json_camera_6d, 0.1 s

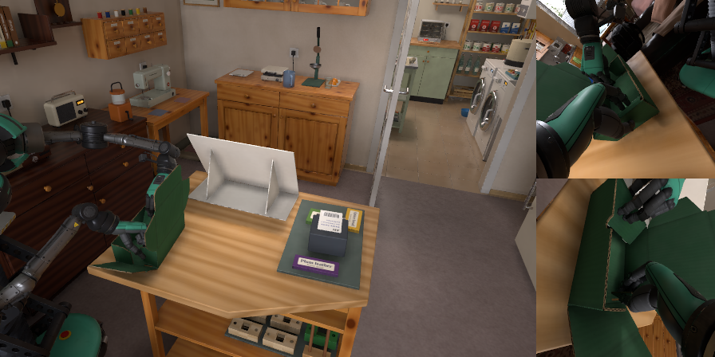R -381 233 1092, 33 92 21, 63 -38 68, 0, tips 13 41 124, 24 51 124, 6 55 126, -10 43 56, -22 42 51. L -385 119 1251, 3 92 39, 24 -39 89, 30, tips 15 -30 125, 24 -75 125, 7 -74 126, -10 -40 66, -22 -40 59. Base. Camera 791, 3 -87 -49
{"right": {"position": [-0.381, 0.233, 1.092], "rotation": [-0.702, 0.088, 0.707, 0.633, -0.379, 0.675], "gripper": 0.000, "thumb": [0.013, 0.041, 0.124], "index": [0.024, 0.051, 0.124], "middle": [0.006, 0.055, 0.126], "ring": [-0.010, 0.043, 0.056], "little": [-0.022, 0.042, 0.051]}, "left": {"position": [-0.385, 0.119, 1.251], "rotation": [-0.970, -0.063, 0.235, 0.240, -0.387, 0.890], "gripper": 0.030, "thumb": [0.015, -0.030, 0.125], "index": [0.024, -0.075, 0.125], "middle": [0.007, -0.074, 0.126], "ring": [-0.010, -0.040, 0.066], "little": [-0.022, -0.040, 0.059]}, "base": [0.000, 0.000, 0.000]}

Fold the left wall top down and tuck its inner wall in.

{"right": {"position": [-0.381, 0.236, 1.093], "rotation": [-0.700, 0.087, 0.708, 0.636, -0.374, 0.675], "gripper": 0.000, "thumb": [0.030, 0.071, 0.108], "index": [0.021, 0.042, 0.120], "middle": [0.005, 0.033, 0.113], "ring": [-0.010, 0.043, 0.056], "little": [-0.022, 0.042, 0.051]}, "left": {"position": [-0.376, 0.125, 1.256], "rotation": [-0.967, -0.066, 0.247, 0.246, -0.505, 0.827], "gripper": 0.025, "thumb": [0.015, -0.034, 0.125], "index": [0.024, -0.074, 0.125], "middle": [0.006, -0.072, 0.125], "ring": [-0.010, -0.040, 0.066], "little": [-0.021, -0.040, 0.059]}, "base": [0.000, 0.000, 0.000]}
